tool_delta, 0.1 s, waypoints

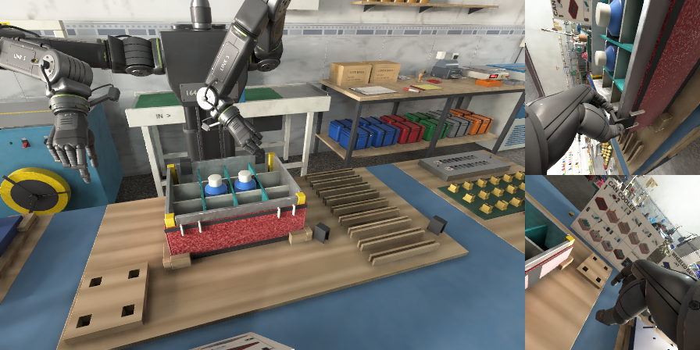R -355 277 461, 1 100 0, 28 0 -96, 32, tips 13 8 104, 13 70 105, 5 37 62, -8 34 55, -18 33 50. L -9 340 680, 63 74 23, -29 -5 96, 7, tips 14 -26 104, 13 -54 105, 5 -37 53, -8 -36 47, -17 -33 44. Base. Camera 482, 1 52 85, 100 -1 0

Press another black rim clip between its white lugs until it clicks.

R501500500500500499501t499500500i499500500m500500500r500500500l500500500 L505500506500500500493t501484495i502516495m500500500r500502501l500500500 B501500499
